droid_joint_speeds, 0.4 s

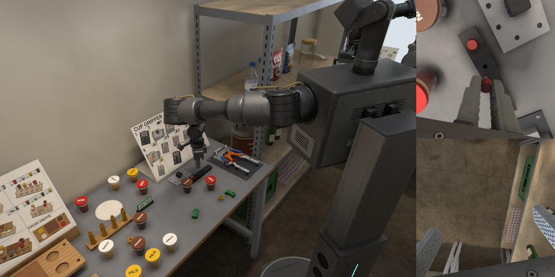R joints 141 44 -121 131 -72 31 -150, 399 -301 477, 0 0 -100, 63 78 0, 110. L joints 72 48 -106 85 -60 -9 27, 491 406 82, 0 0 -100, 99 -15 0, 13. Torso joints 895. Base. Camera -588 713 983, 79 -27 -55, -33 -95 -1

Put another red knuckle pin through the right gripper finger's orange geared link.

[-0.01, 0.00, 0.00, 0.00, 0.00, -0.01, 0.00, 0.00, 0.16, -0.30, 0.05, 0.20, -0.26, -0.03, 0.50, 0.94, 0.003, 0.000, 0.000, 0.000]
